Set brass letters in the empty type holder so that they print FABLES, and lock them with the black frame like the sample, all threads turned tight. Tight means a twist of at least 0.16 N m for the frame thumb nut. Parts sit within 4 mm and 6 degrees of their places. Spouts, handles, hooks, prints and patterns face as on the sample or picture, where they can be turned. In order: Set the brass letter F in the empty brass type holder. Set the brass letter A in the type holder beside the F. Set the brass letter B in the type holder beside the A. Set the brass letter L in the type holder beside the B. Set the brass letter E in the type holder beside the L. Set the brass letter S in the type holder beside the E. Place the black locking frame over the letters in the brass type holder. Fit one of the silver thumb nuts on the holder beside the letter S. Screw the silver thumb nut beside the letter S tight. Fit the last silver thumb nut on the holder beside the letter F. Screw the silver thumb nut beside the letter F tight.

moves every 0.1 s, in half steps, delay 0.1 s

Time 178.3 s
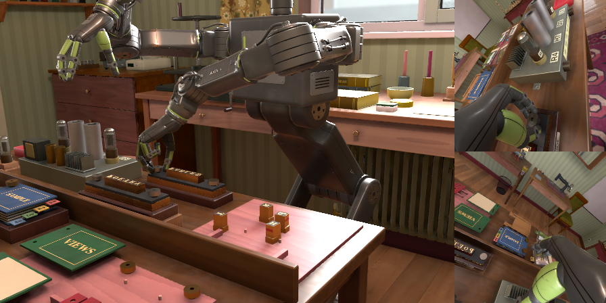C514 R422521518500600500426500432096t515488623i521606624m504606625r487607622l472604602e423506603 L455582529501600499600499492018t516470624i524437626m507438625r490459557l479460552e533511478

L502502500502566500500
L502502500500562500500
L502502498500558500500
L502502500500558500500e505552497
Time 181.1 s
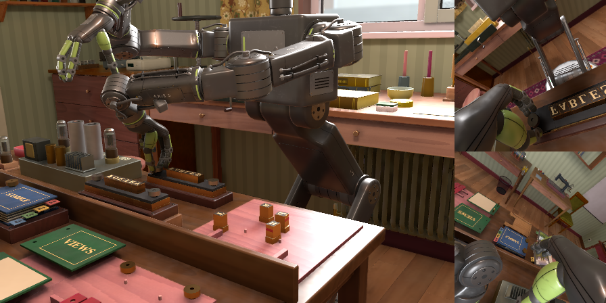C514 R422521517500600500427500432096t515488623i521606624m504606625r487607622l472604602e423506603 L454581528501600499472499404028t517475625i524432626m506432625r490460564l478461558e516525493

L502500500500394502500r500500502e583500428
L502500498500394502500t499499500
L502500500502402502500l501500501
L502500500502412502500e552460463
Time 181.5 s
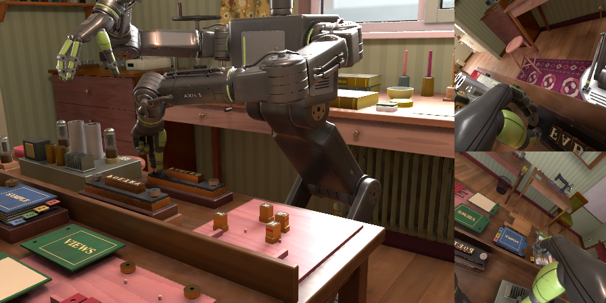C514 R422521518500600500426500432096t515488623i521606624m504606625r487607622l472604602e423506603 L455580528501600499546499411027t515474625i524433626m506432625r490460566l478461559e533525480

L502502500500420502500
L502500502500428502500e515442486
L504502503500432500500
L504500503500434500500
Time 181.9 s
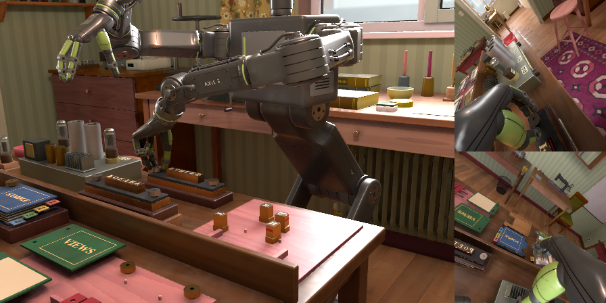C514 R422521518500600500426500432096t515488623i521606624m504606625r487607622l472604602e424507603 L455581528501600499585499447027t515474625i524433626m506432625r490460566l479461560e537514476

L502500502500432500500
L502502502500430502500
L500502500500426502500
L500502500500414502500
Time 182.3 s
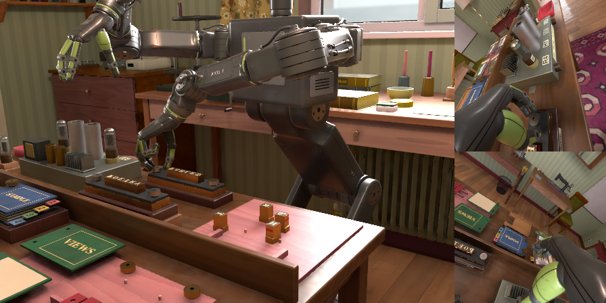C514 R422521518500600500426500432096t515488623i521606624m504606625r487607622l472604602e424507603 L455580528501600499600499495027t515474625i524433626m506432625r490460566l479461560e535514477

L502502502500402502500e449520531
L502500502500396502500
L500500502498394500500e427516556
L502504502498394500500
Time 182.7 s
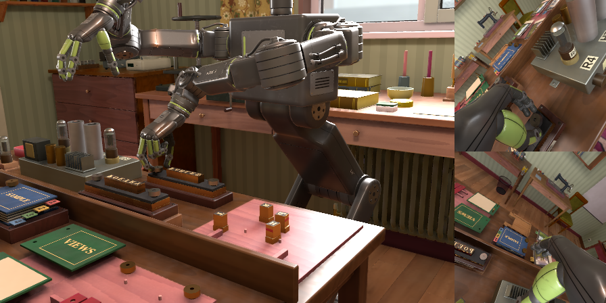C514 R422521518500600500426500432096t515488623i521606624m504606625r487607622l472604602e423506603 L455580528500600500583500556027t515474625i524433626m506432625r490460566l479461560e527518482

L502502502498394500500e433524567
L504502503500394500500e434498569
L504502503500394500500e441490568
L502504502498394500500e453504565
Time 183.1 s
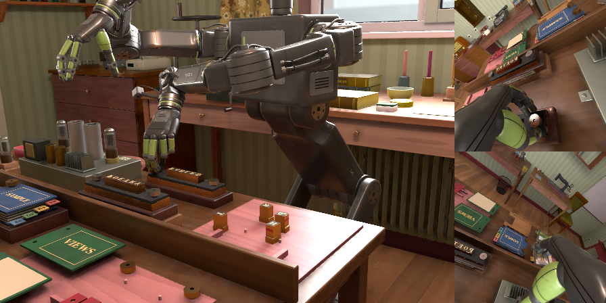C514 R422521518500600500426500432096t515488623i521606624m504606625r487607622l472604602e423506603 L455580529500600500519500598027t515474625i524433626m506432625r490460566l479461560e513522496

L502510502500400498500e460498560
L502512500500416500500e469482547
L502508498500438502500e478482532
L504506501500468500500
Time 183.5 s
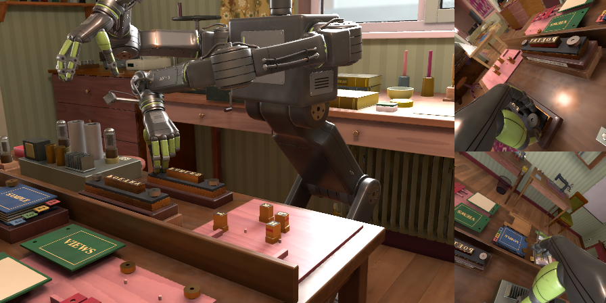C514 R422521518500600500426500432096t515488623i521606624m504606625r487607622l472604602e424506603 L454582529500600499450501586026t515474625i524433626m507435625r490460566l479461560e503521510

hold
Lm500497501
hold
Lt500494500i500505500m500503501
L504504499500508500500m500504501
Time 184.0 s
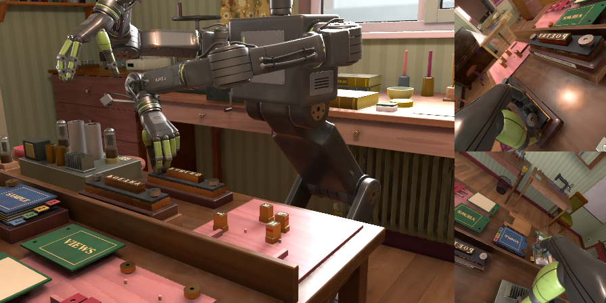C514 R422521518500600500426500432096t515488623i521606624m504606625r487607622l472604602e424506603 L454582529501600499446501584025t515474625i524433625m507435625r490460566l479461560e503521511

L504504499500518500500t500494500i500506500m500505500
L502504498502528500500t500499500i500506500m500506500
L502504498502540500500t500495498i499502499m500502499e515504476
L502506500502558500500t500490497i499503498m499503498r500500498l500500499
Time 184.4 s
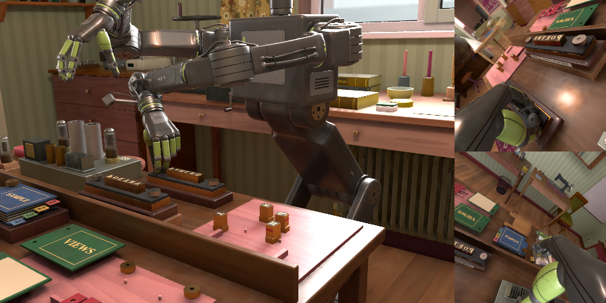C514 R422521518500600500427500432096t515488623i521606624m504606625r487607622l472604602e423506603 L455582529501600499459501591019t515472625i524438626m507439626r490460566l479461560e504520508

L502506500502574500500t500484496i499504498m499504498r500500497l500500497e528504456
L502506498500592500500t499487497i499506499m500505498e539502444
L502504498500606500500i499507498m500506497r500500497l501500497
L503506496500612500500r500500497
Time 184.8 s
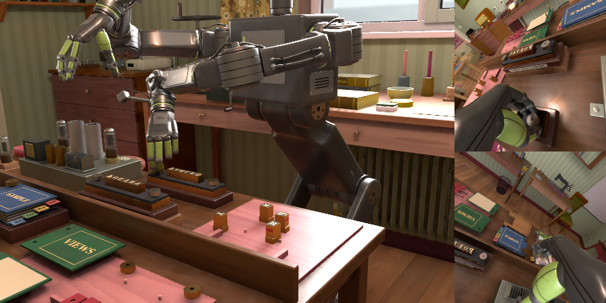C514 R422521518500600500426500432096t515488623i521606624m504606625r487607622l472604602e423506603 L455582529501600500515500599017t517470625i524437626m506438626r490460563l479461557e511520497

L502506498500614500500t499488497r500500497l501499498
L504506499500614500500r500500497l500500498
L502506498500614500500
L504506499500614500500m500505498r500499497l500500498e573472444
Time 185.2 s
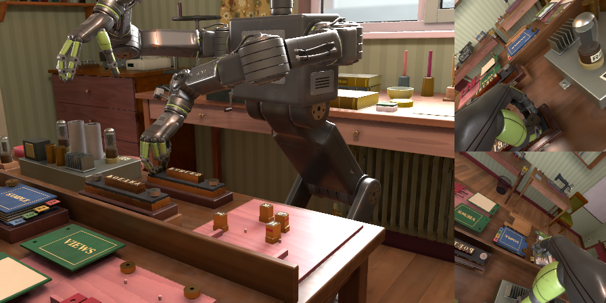C514 R422521518500600500426500432096t515488623i521606624m504606625r487607622l472604602e423506603 L455582529501600500576499565017t517470625i524438625m506439625r490460560l479460554e522516487

L504506501500610500500
L504504501500594502500
L504504501500578502500i499506498r499499499l500499499e525464486
L504504501500570500500
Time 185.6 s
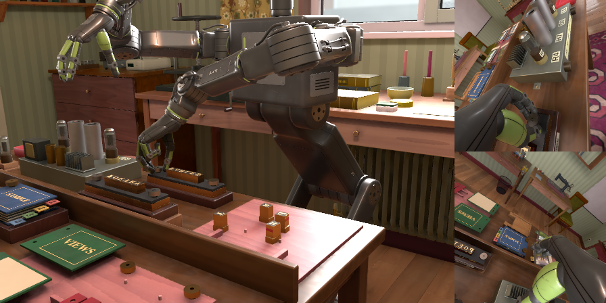C514 R422521518500600500426500432096t515488623i521606624m504606625r487607622l472604602e423506603 L455582529501600500599499488017t517470625i524437625m506439625r491459557l479460552e534509478

L502504500500566500500
L502504500502562502500t498489497i499508498m500506498r500499499l500499499
L502504500502560502500e509540494
L502504498500560502500e507576495
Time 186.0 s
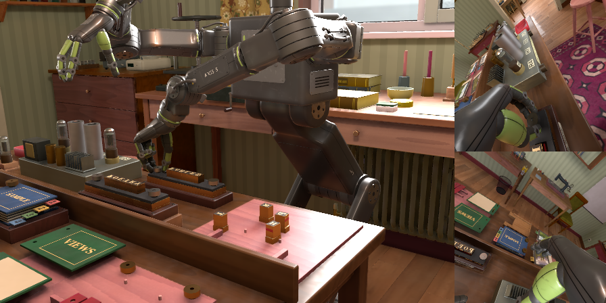C514 R422521518500600500426500432096t515488623i521606624m504606625r487607622l472604602e423506603 L455582529502600499586498449017t517470625i524437625m506438625r490458557l478459552e534506478

L504504499500568502500e499596504
L504504499502580500500e482590519
L504504499500590500500
L504504499500602500500
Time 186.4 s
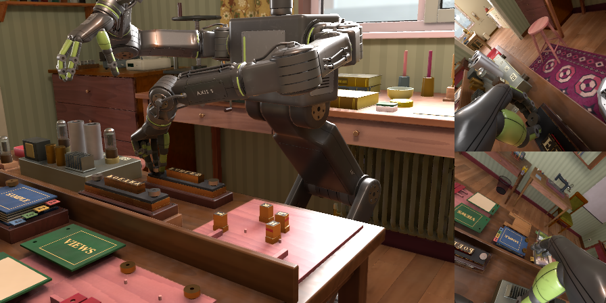C514 R422521518500600500426500432096t515488623i521606624m504606625r487607622l472604602e423506603 L454582529501600500545499411017t517469625i524437625m506438625r490458556l478459551e531525481

L504504501500608500500
L504504501500612500500
L502504498500612500500
L502504498500612500500e413480598
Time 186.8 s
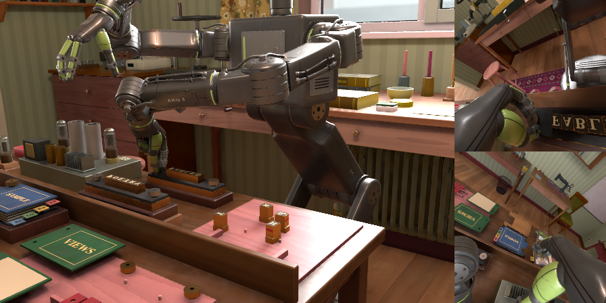C514 R422521518500600500426500432096t515488623i521606624m504606625r487607622l472604602e423506603 L454582529500600500469500405017t516469625i524437625m506438626r490458556l478459551e514527496

L504504501500606500500
L504504501498586500500
L504504499498560498500
L504504499500532498500
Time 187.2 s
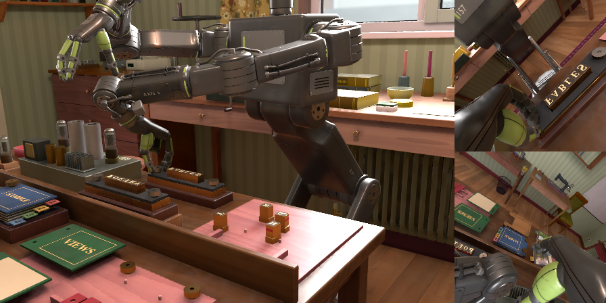C514 R422521518500600500426500432096t515488623i521606624m504606625r487607622l472604602e423506603 L454582529500600500416500446017t517470625i524437625m506438626r490458556l478459551e503524512

hold
hold
L504504499498494502500t499490497i499506498
L502504498498482502500t500496499i500502499m500502499
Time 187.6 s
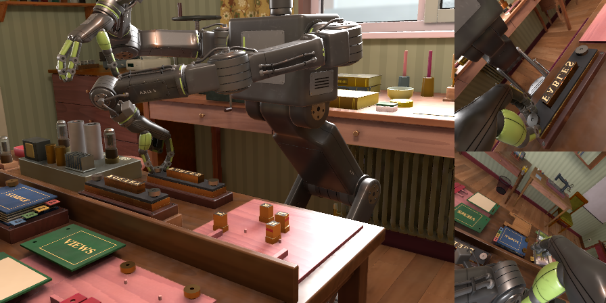C514 R422521518500600500426500432096t515488623i521606624m504606625r487607622l472604602e424506603 L454582529501600500412501453017t516470625i524437625m506438626r490458556l478459551e503524512

L502500498500460500500t500501500i500499500m500499500e513496474
L503496496500438500500t501503500i500497500m500497500
L503492496500416502500t501504500i500495500m500496500
L504492499500402502500e565508412
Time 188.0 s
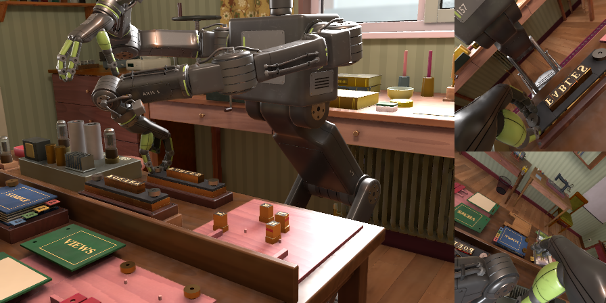C514 R422521518500600500426500432096t515488623i521606624m504606625r487607622l472604602e423506603 L454582529501600499433500426023t516472625i524435625m506435626r490458556l478459551e509525502

L504494499500396502500i500499500e577508413
L504498499500394502500m500499500r500500501l500500501
L504500499502394502500r500500503l500500503e583500428
L502502500502396502500r500501504l500501503
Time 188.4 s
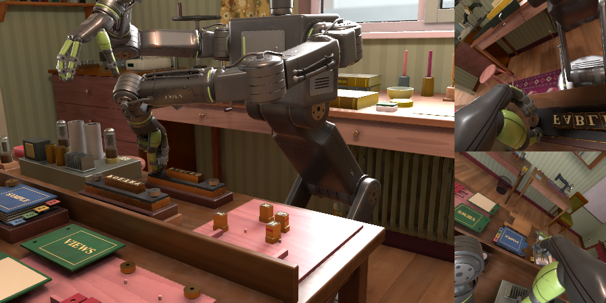C514 R422521518500600500426500432096t515488623i521606624m504606625r487607622l472604602e423506603 L455581528501600498503498400027t516475625i524433625m506433626r490458557l478459552e526526485

L502500500500406502500t499499500l500500503
L502500502500414502500r500500503l500500502e549458464
L502500500500420502500r500500502
L502500500502428502500r500500502l500500502e521448484
